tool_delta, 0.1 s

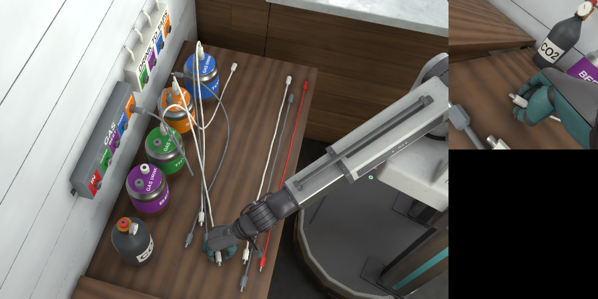R -13 1378 408, -6 98 -17, -100 -7 -5, 27, tips 15 27 122, 23 68 123, 6 69 123, -9 31 78, -18 32 70. Base. Camera 2155, 0 87 49, 100 0 0

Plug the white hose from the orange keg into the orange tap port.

R499501501500500501497t500502500i500496500m500498500r500500500l500500501 B500500500
